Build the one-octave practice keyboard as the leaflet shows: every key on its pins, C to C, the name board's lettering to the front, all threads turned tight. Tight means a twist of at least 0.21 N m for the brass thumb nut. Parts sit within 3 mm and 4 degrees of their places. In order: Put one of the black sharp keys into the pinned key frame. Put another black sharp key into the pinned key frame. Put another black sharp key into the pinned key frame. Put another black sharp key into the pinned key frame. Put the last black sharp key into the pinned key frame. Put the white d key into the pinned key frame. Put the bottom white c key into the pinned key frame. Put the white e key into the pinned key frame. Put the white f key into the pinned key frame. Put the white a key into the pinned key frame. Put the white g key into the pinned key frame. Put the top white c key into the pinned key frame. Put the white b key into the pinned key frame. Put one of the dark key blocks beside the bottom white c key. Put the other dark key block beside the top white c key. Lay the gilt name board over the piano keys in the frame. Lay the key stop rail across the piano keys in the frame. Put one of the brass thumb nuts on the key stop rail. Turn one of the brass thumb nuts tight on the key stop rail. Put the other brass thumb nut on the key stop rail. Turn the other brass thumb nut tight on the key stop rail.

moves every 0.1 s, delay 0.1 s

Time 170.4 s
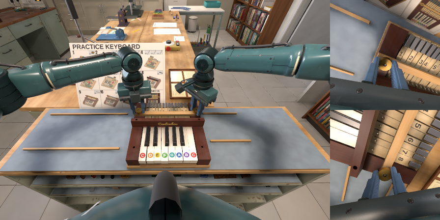C545 R530603348501600500461500592025e587530303 L472602346499600500600501497025e411544303 E500545

R500501501501558501500e498495500 L502501500500558499500
R500501501501554501500 L502501500500554499500
R500501501501533501500 L502501500500534499500
R500501501501511500500
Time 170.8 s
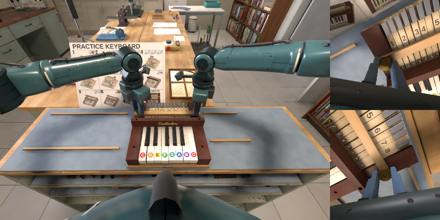C545 R530602347501600500533500595025e587528303 L472602346499600500572501431025e411543303 E500545

hold
L502501500500500499500
R500501501500500500515 L502501500500500499515
hold
R500500501501495500500 L502501500500495499500
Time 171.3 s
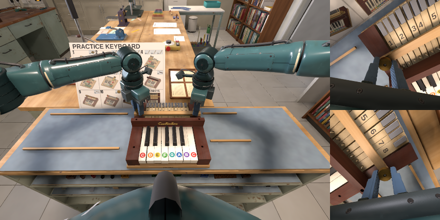C545 R530602347501600500534500594032e587528303 L472602346499600500571501429030e411543303 E500545

R500499500501474500500 L500499500500474500500
R500499500500453500500e502502500 L500499500500452500500e499499501
R500500500500444500500 L500500500500444500500
R500500501500442500500e501502500 L500500500500442500500
